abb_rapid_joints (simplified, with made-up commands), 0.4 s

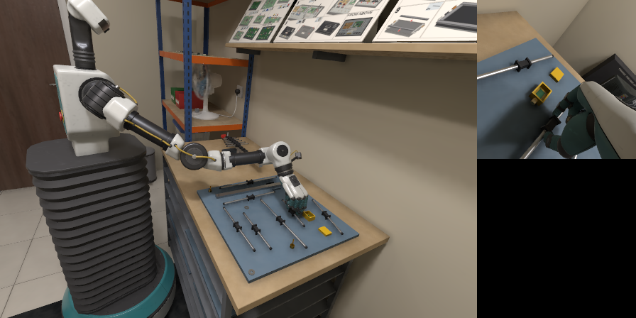R joints 49 33 44 -12 -81 69, 514 -638 39, 0 0 -100, -2 -100 0, 16, tips 15 25 124, 15 67 125, 6 44 69, -10 40 61, -21 39 55. Torso joints 329. Base. Camera -105 -1002 542, 60 68 -42, 77 -63 9
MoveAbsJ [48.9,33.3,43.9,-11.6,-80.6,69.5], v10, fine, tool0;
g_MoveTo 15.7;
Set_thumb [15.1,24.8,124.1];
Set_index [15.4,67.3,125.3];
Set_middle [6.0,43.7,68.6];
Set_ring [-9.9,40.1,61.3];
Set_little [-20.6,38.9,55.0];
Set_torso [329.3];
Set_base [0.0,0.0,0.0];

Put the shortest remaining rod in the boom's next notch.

MoveAbsJ [47.7,36.0,57.2,-6.5,-88.6,59.8], v150, fine, tool0;
g_MoveTo 0.3;
Set_thumb [15.4,31.1,123.2];
Set_index [16.2,61.3,124.3];
Set_middle [6.0,43.7,65.6];
Set_ring [-9.9,40.2,59.3];
Set_little [-20.7,39.9,54.0];
Set_base [-0.1,0.0,0.0];
